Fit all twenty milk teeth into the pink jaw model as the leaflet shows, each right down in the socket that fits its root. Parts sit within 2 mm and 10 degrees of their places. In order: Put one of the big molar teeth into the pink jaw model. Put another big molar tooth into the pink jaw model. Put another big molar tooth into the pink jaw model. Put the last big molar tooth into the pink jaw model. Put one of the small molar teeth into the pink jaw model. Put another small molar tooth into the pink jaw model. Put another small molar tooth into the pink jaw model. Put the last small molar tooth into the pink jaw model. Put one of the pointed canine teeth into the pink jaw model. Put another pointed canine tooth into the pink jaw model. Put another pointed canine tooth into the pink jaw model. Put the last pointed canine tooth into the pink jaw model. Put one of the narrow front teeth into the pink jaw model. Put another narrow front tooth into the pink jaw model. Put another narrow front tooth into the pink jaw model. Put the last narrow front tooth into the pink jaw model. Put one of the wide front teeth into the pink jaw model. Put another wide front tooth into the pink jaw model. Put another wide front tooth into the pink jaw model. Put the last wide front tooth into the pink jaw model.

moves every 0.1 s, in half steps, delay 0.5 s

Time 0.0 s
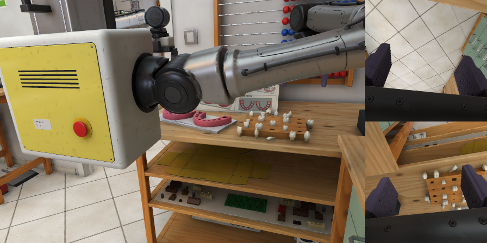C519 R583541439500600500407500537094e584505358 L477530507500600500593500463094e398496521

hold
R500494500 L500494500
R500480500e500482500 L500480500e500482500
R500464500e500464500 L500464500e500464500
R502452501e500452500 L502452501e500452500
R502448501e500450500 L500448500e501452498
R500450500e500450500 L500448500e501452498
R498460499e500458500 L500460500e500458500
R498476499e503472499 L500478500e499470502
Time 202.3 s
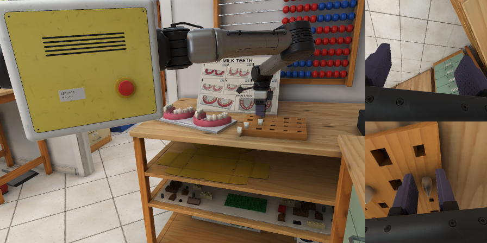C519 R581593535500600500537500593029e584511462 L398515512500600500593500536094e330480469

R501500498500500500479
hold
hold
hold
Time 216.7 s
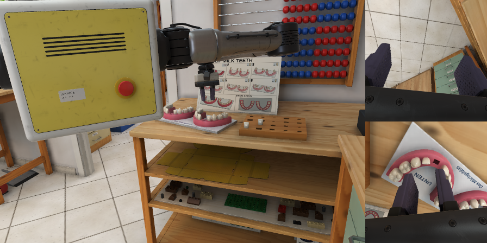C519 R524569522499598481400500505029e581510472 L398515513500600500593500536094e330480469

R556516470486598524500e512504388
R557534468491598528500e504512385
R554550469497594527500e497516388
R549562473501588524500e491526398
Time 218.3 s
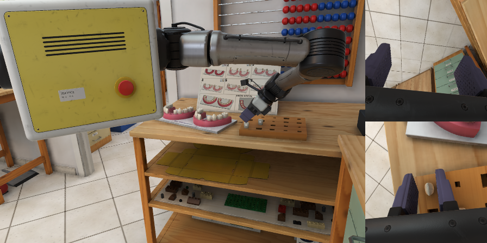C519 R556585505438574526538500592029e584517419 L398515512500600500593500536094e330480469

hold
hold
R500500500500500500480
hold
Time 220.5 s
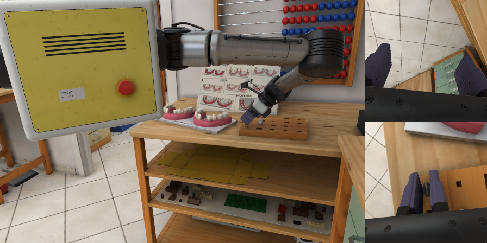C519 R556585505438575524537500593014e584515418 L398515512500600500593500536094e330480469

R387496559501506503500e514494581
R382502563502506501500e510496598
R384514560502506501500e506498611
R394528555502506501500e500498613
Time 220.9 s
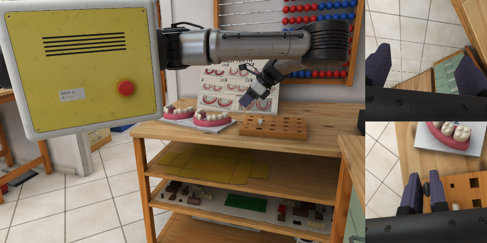C519 R552567507439575525538500593014e585509418 L398515512500600500593500536094e330480469

R422546542
R450556525500504500500
R479548510
R496534502
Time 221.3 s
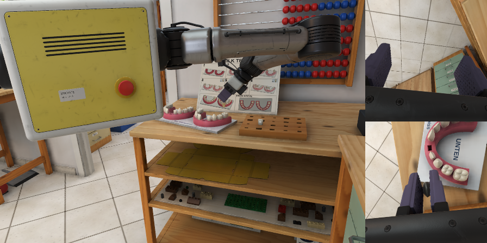C519 R529567519439575527541500591014e587508438 L398515512500600500593500536094e330480469

R503516499
R500506500
hold
R500500500
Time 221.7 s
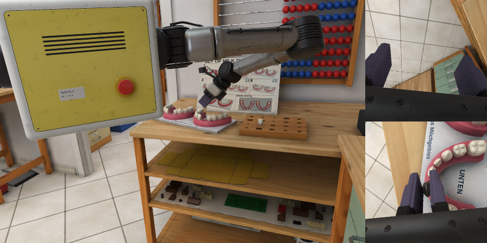C519 R514576527439574529543501590014e586508454 L398515513500600500593500536094e330480469

R500502500
R503512499
R503522499501498498500
R500530500
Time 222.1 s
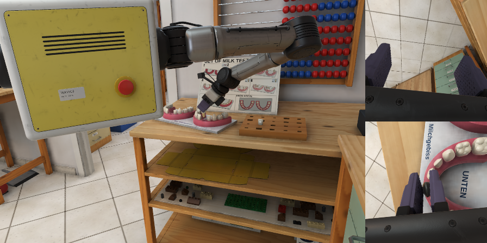C519 R514579527440574529544500590014e586508455 L398515512500600500593500536094e330480469

R500532500
R500528500
R500522500
hold
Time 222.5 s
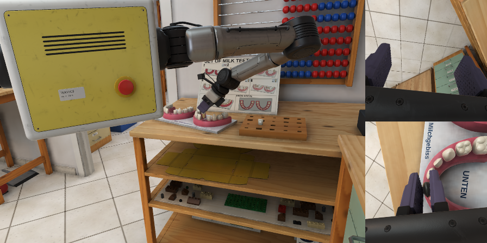C519 R514582527440574529543500590014e586509456 L398515512500600500593500536094e330480469

hold
hold
R500500500500500500510
hold
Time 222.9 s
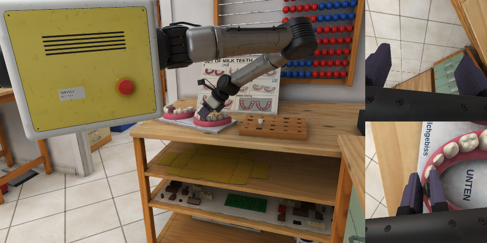C519 R514587527440575529543500590014e585509460 L398515512500600500593500536094e330480469

hold
hold
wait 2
R500488500
R500468500
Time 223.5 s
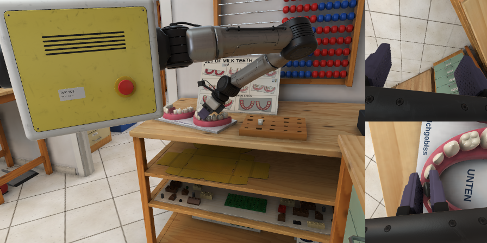C519 R514588527440575529543500590016e585509460 L398515512500600500593500536094e330480469

R511452498e508500462
R526448493
R555460486500498500505
R589480477500496500500
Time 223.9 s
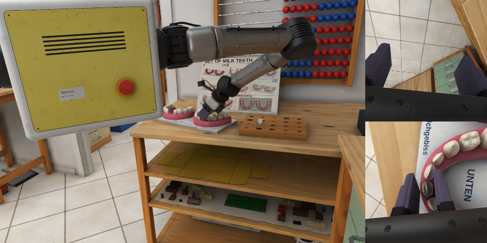C519 R514588527440575529543500590024e585509460 L398515512500600500593500536094e330480469

R620496471499496502500e505514410 Le500498500
R636502465499496502500e501520407
R641504464502496501500e497520421
R641508464500494500500e495518442
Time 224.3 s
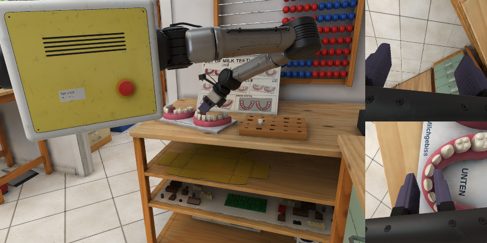C519 R518578526440575529543500590024e587508449 L398515512500600500593500536094e330480469

R629518468
R606534474500496500500
R573540484
R539532492
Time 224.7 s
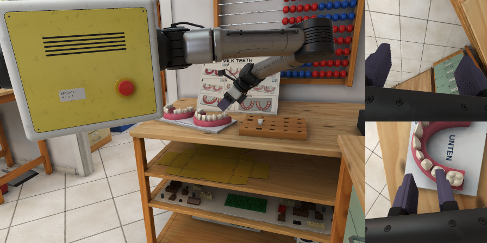C519 R543577519439574527540500591029e587511431 L398515512500600500593500536094e330480469

R514518497
hold
R500502500
hold
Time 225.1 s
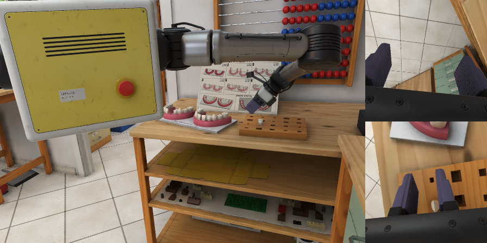C519 R568582513437574525537500593029e586516427 L398515512500600500593500536094e330480469

hold
R502512501498500499500
R503522499
R503526499
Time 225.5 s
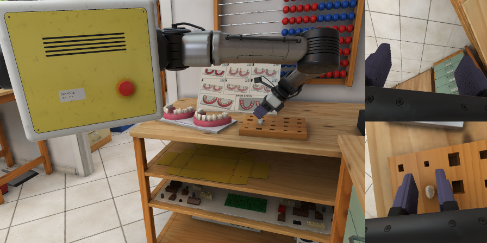C519 R571585512438574525537500593029e586516428 L398515512500600500593500536094e330480469

R502524501
R500518500
R500510500
R500504500
R500502500
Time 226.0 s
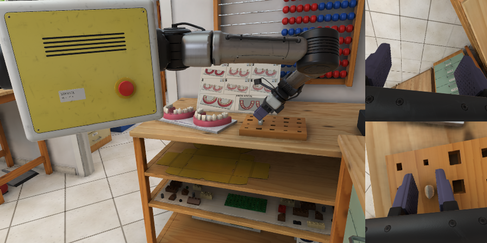C519 R571588512438574525537500593029e586517429 L398515512500600500593500536094e330480469

hold
R500500500500500500479
R500500500
hold
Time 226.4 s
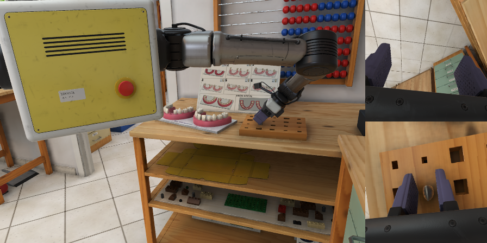C519 R571591512438575525537500593029e586518430 L398515512500600500593500536094e330480469

hold
hold
hold
hold
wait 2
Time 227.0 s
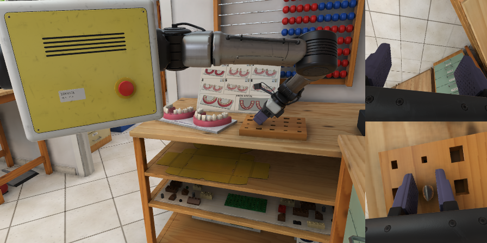C519 R571592512438575525537500593022e586518430 L398515512500600500593500536094e330480469

hold
R500478500
R500452500500498500500e499484483
R497422501500496500500e499480480
R492408504500490500500
R471416515500472500500
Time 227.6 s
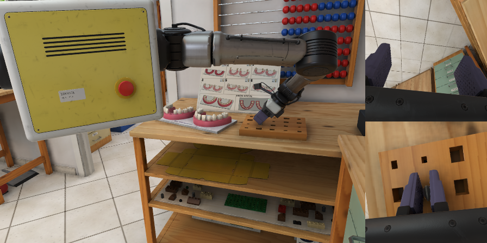C519 R571592512438575525537500593014e586518430 L398515512500600500593500536094e330480469

R447442525500450500500
R420468541499426502500
R406488548499408502500e498504638
R397498552500400500500
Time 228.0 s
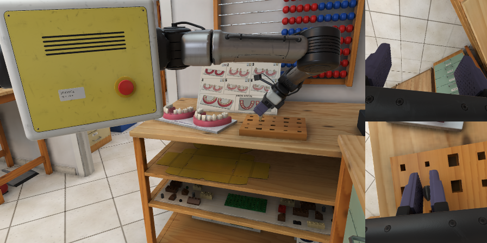C519 R570577512438575523534500594014e586514426 L398515512500600500593500536094e330479469

R395500550500398500500
R395500550500398500500
R395502553500398500500
R394500552500398500500
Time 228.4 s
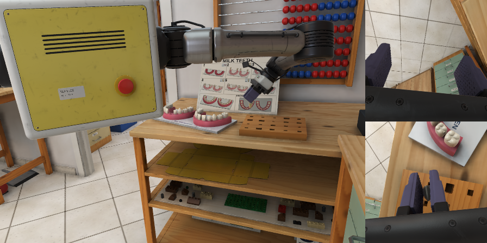C519 R556569520434575491486500599014e587512445 L398515512500600500593500536094e330480469

R395500550500398500500
R395500550500398500500e394496636
R395500550500400500500e381494625
R395500550500398500500e375492609
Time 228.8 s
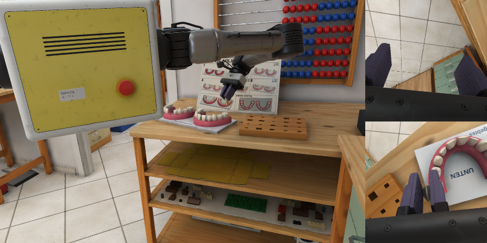C519 R535569531457575449423500564014e578511480 L398515512500600500593500536094e330480469

R396506549500398500500e370484596
R396514549502400501500e361470581
R400522549502404501500e363472566
R415530542500416500500e384490545
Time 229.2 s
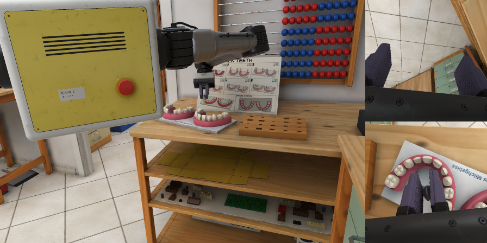C519 R513569542503574433400500495014e557510509 L398515512500600500593500536094e330480469

R434532531500434500500
R462530518502460501500
R485518509502482501500
R498508503
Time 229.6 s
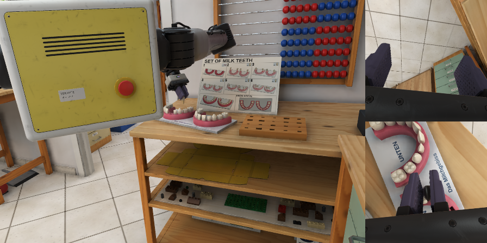C519 R491572552546574452428500430014e529506527 L398515512500600500593500536094e330480469

hold
hold
R499514497
R499526497
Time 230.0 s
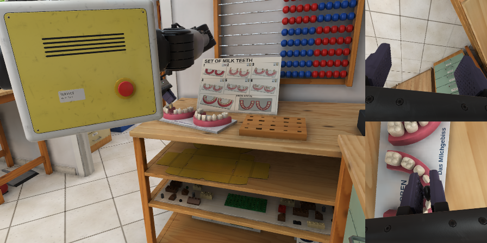C519 R482577557559575470455500411014e516507531 L398515512500600500593500536094e330480469

R501532498
R500530500
R500530500
R500528500
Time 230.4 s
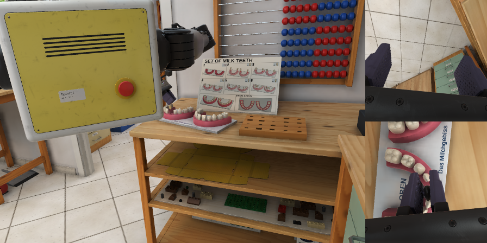C519 R482578557559575470455500411014e516508531 L398515512500600500593500536094e330480469

R500522500
R500516500
R500508500
hold
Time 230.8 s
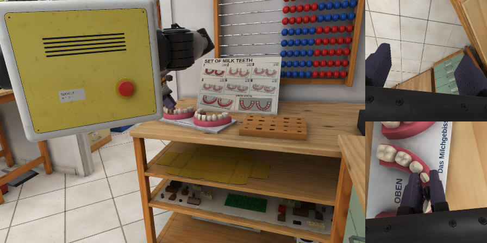C519 R482585557560574470455500411014e515512531 L398515512500600500593500536094e330480469

hold
R500502500501500498510
hold
hold
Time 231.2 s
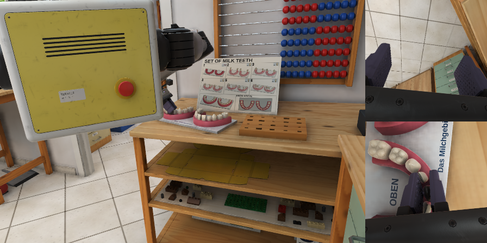C519 R482588557559575470455500411014e514514531 L398515512500600500593500536094e330480469

hold
hold
hold
R500486500
R500466500
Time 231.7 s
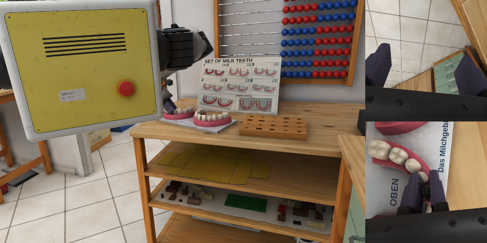C519 R482588557560574470455501411014e514514531 L398515512500600500593500536094e330480469

R500438500499500502500e516460498
R501412496501500503500e526444493
R501396484506500513540e554438483
R504398464513500530540e591440467
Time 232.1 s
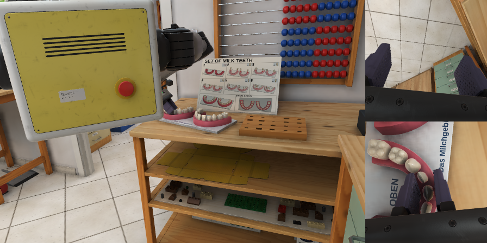C519 R482588557560574470455501411024e514514531 L398515512500600500593500536094e330480469

R510420442523500549540
R512452424531500566540
R510482420531500569540
R507496428528502559540
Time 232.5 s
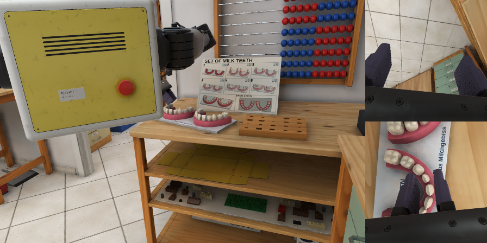C519 R481571555557577472455500411024e520504530 L398515513500600500593500536094e330480469

R504502450520502542540
R500504474511500524540
R498502492502500511534
R498500499499500504500
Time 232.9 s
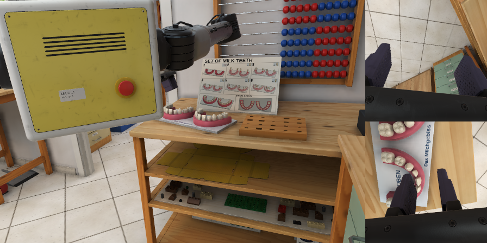C519 R483560542521597490456500410042e548499515 L398515512500600500593500536094e330480469

hold
hold
hold
hold
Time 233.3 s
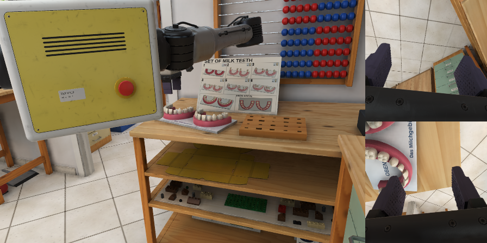C519 R484560534500600500455500411078e559503506 L398515512500600500593500536094e330480469

hold
hold
hold
hold
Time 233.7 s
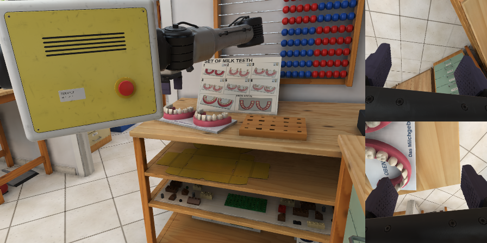C519 R484560535500600500455500411094e560503506 L398515512500600500593500536094e330480469

hold
hold
hold
hold
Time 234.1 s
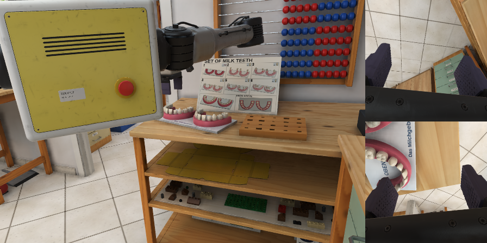C519 R484560535500600500455500411094e560503506 L398515512500600500593500536094e330480469

hold
hold
hold
hold
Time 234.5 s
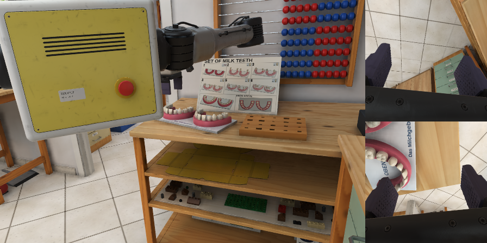C519 R484560535500600500455500411094e560503506 L398515512500600500593500536094e330480469

done
